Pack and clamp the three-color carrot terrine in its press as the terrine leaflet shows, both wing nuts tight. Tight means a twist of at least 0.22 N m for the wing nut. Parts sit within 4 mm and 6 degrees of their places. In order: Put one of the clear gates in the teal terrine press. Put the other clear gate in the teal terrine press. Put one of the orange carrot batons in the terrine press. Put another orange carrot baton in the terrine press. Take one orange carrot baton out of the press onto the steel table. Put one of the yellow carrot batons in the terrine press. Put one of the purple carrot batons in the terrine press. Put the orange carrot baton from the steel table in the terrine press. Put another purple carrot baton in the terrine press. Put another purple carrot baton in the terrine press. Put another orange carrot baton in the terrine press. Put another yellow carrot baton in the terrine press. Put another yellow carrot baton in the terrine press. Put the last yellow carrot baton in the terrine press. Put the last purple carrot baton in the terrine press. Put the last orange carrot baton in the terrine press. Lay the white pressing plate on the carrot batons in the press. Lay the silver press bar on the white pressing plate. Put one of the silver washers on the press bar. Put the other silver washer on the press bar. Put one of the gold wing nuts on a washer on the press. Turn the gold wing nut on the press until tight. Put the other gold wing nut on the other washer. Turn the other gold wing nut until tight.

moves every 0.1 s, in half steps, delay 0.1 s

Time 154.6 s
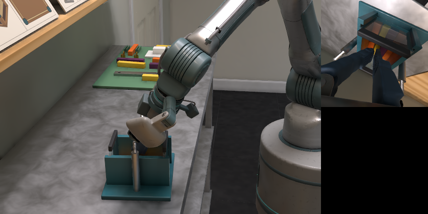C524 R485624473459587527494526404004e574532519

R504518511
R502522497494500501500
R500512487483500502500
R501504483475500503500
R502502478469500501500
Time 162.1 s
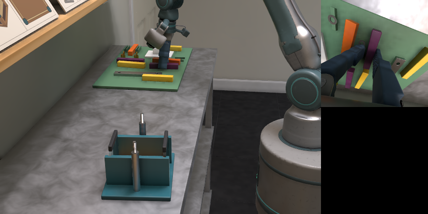C524 R498636650487599502485500401026e572532591

R501498498500500500486
hold
hold
hold
hold
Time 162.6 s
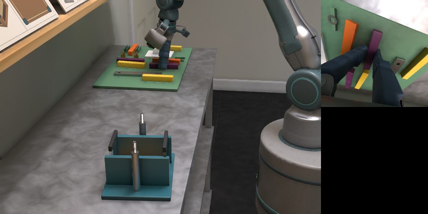C524 R498636650487599502485500401019e572532591

R500496497500500500491
hold
hold
hold
R501480498
R501462498
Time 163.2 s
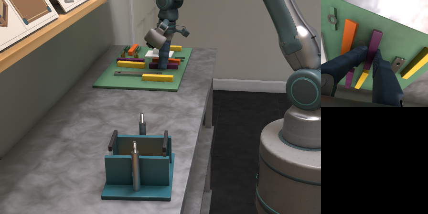C524 R498636650487599502485500401019e572532591

R501442498
R502434497
R502442491
R500460477
R496476453503498500500
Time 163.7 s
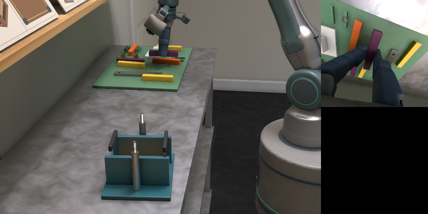C524 R498623649487599502485500401019e575529588

R495480429
R493478403504498498500
R493474387504498498500
R491474380504498498500
R491474380504498498500
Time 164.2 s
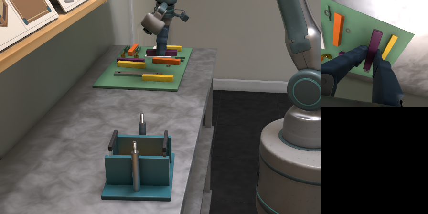C524 R496617628488599506487504401019e581524576

R491474377
R492474379501498498500
R491474380502498497500
R492476379502498497500
R491476377501498498500
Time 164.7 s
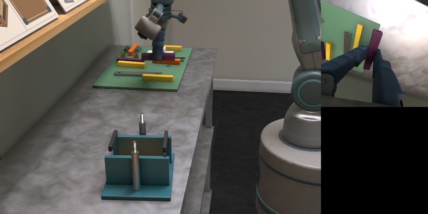C524 R494610595490599510488509401019e588520563

R491474377503498500500
R491474380504498498500
R491476380
R489478379501498498500
R491476377502498497500
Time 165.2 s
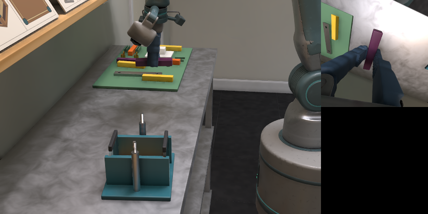C524 R491604562491599514490513401019e590520556

R492478379502498497500
R492480379501498498500
R491482377501498498500
R491484377502500497500
R491486377502500497500
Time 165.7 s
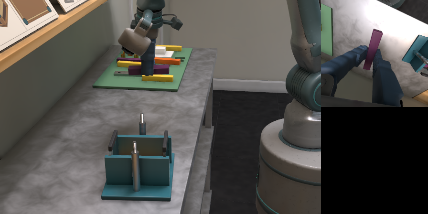C524 R489599529493598518492517402019e583522547

R492490379502498497500
R492496379502498497500
R493504377502498497500
R495518381502498497500
R499530386502498497500
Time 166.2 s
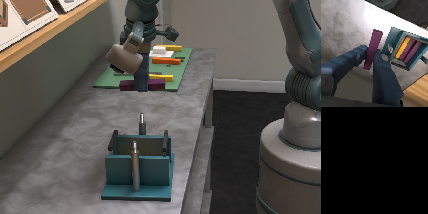C524 R486597496496598522494521402019e570530531

R499544402502498497500
R501552422
R503544448500500500500
R504528470500500500500
R503512487
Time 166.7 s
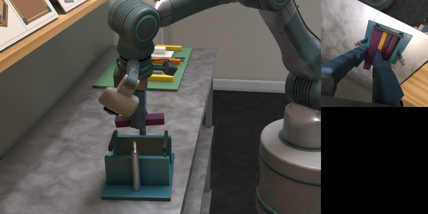C524 R486609472498597524495524403019e561541516

hold
hold
hold
R503498500
hold
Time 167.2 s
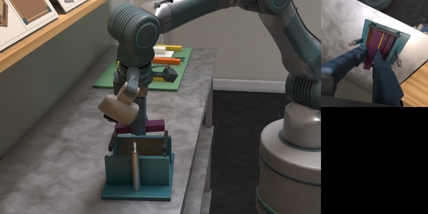C524 R486611470498597524495524403019e560542515

R503498502
hold
hold
R504496501
hold
hold
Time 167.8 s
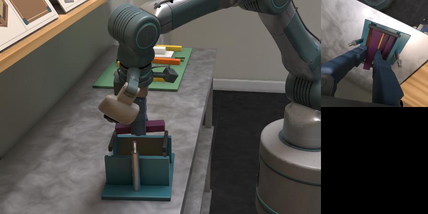C524 R486611470498597524495524403019e560542515

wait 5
R503496502
hold
hold
hold
R503502502502500501500
R505506504
R505508504
R503508502
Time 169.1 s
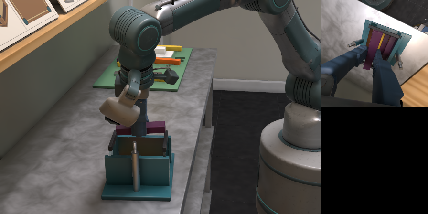C524 R486612470497597525495525403019e561542515

R499504502
R494500501
R494498501500500503500
R499500502501500506500
R504500501501500508500
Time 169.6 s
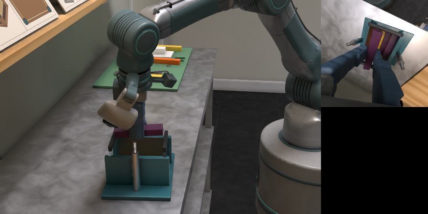C524 R485614470496597525495525403019e560542515

R504502501501500511500
R504502501501500511500
R504504501
R504510501500500503500
R504516501
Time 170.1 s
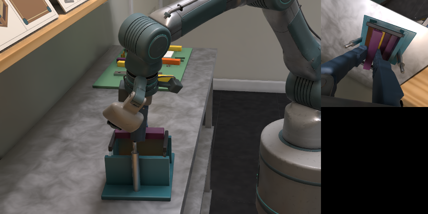C524 R485615470489596526493525404019e563540515

R504522501
R504528501
R504542501
R503550500
R503544500
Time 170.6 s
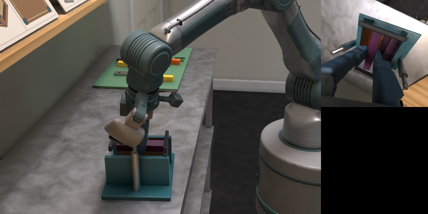C524 R486625470489596526493526404019e563540515

R503526502
R503510502
hold
hold
R502498501500500500510
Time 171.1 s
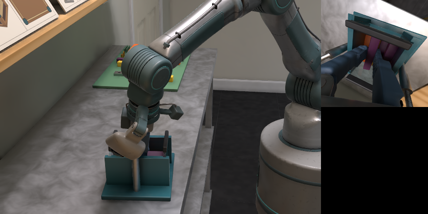C524 R486630470489596526493525404019e562542514

R502498501500500500505
hold
hold
R503492505
R503488505
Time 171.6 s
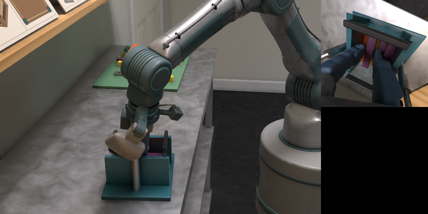C524 R485631470489596526493525404027e561542513

R503486505500500500480
hold
hold
hold
R503498502503500500500
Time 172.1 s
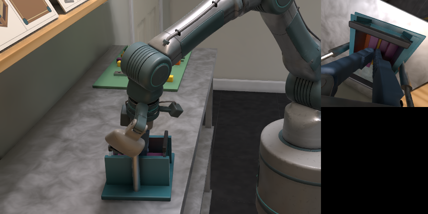C524 R485629471489596526493525403003e562541514

R504498508506500499500
R504498514507500501500
R505498519507498501500
R505498519508498499500
R505498517508500499500
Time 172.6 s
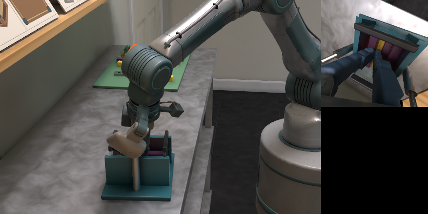C524 R486629474490595531494530405003e562542514

R504498511507500501500
hold
R503498502
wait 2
R501496498
R502492494
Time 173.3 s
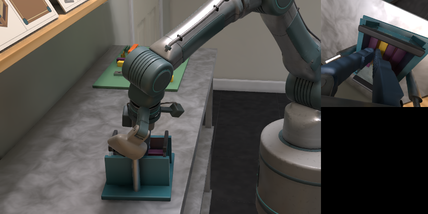C524 R486629475490593535494534406003e561542513

R503476493497500500500
R504460495494500501500
R503444493486500502500
R503440487478500503500
R503444480468500502500
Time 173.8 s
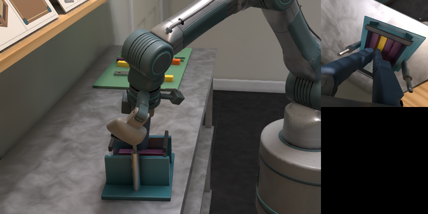C524 R486620473489596527493527404003e563540515

R504456475463500501500
R503466480469500501500
R503472490478500503500
R508468509489502501500
R514460534
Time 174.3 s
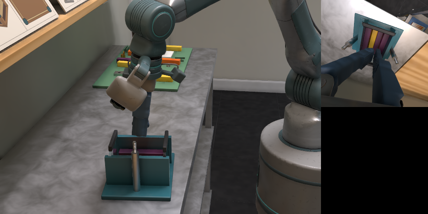C524 R487611468487599502493501400003e569533524

R517454565502502501500
R519452592504504501500
R521460611503506500500
R518474622503504500505
R517488626503504500500
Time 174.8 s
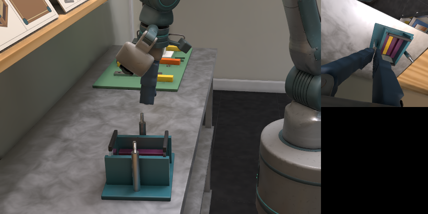C524 R491600491487599503489502401003e578525536

R516498628503504500504
R516504628503504500500
R514506626503504500503
R514510626503506500500
R513514628501506498503
